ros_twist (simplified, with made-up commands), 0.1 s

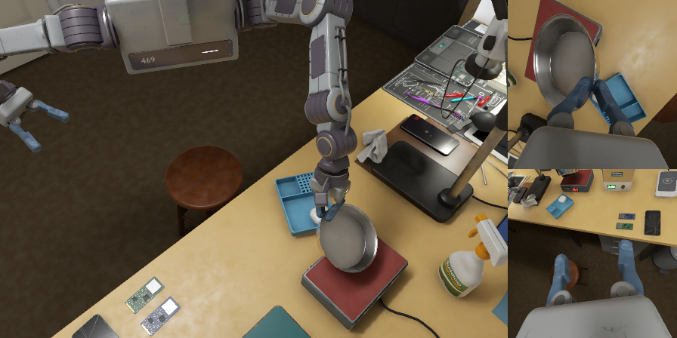R 326 -291 1071, 47 67 -58, 82 -57 1, 72. L 551 243 914, 33 -9 -94, -73 -65 -19, 3. Base. Camera 940 -4 1662, -58 13 -80, 22 98 0

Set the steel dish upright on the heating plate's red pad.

right_twist: {linear: {x: 0.000, y: 0.000, z: 0.000}, angular: {x: 0.00, y: 0.00, z: 0.00}}
right_gripper: {position: 0.072}
left_twist: {linear: {x: 0.060, y: 0.050, z: -0.096}, angular: {x: 0.35, y: -0.46, z: -0.28}}
left_gripper: {position: 0.000}
cmd_vel: {linear: {x: 0.000, y: 0.000}, angular: {z: 0.00}}
